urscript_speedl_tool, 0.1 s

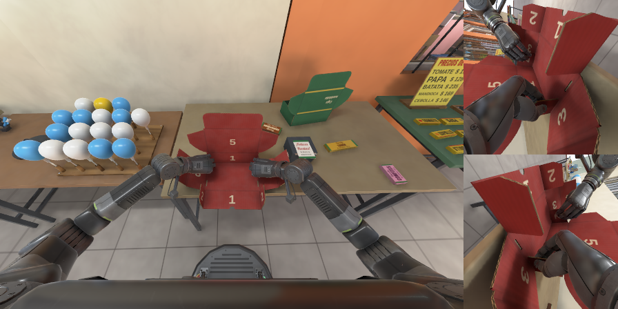R 119 598 389, 1 79 62, -100 1 0, 0, tips 15 39 123, 20 52 125, 4 51 125, -12 51 121, -27 51 109. L -115 587 401, 1 78 62, -100 0 1, 0, tips 15 -41 124, 20 -53 125, 5 -53 125, -13 -53 122, -28 -51 109. Base. Head 0 50. Camera 633, 0 78 63, 100 0 0

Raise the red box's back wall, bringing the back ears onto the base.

speedl(in_tool([-0.016, -0.001, 0.019, -0.07, -0.01, -0.03]), a=5) # right
rq_move(255) # right
set_thumb([0.000, 0.000, 0.000]) # right
set_index([0.000, 0.000, 0.000]) # right
set_middle([0.000, 0.000, 0.000]) # right
set_ring([0.000, 0.000, 0.000]) # right
set_little([0.000, 0.000, 0.000]) # right
speedl(in_tool([-0.002, 0.005, 0.005, -0.03, 0.00, -0.04]), a=5) # left
rq_move(255) # left
set_thumb([0.000, 0.000, 0.000]) # left
set_index([0.000, 0.000, 0.000]) # left
set_middle([0.000, 0.000, 0.000]) # left
set_ring([0.000, 0.000, 0.000]) # left
set_little([0.000, 0.000, 0.000]) # left
set_base([0.000, 0.000, 0.00])
set_head([0.00, 0.00])
